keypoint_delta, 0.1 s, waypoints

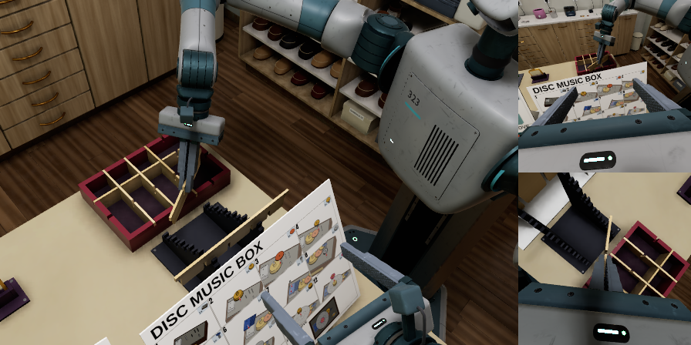R -107 795 620, -9 91 -40, -97 0 23, 4. L 113 585 299, -42 51 75, 84 -11 53, 128. Camera 906, 5 77 64, 100 -7 0

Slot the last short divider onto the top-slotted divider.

R475500557530500505538500490 L500501500
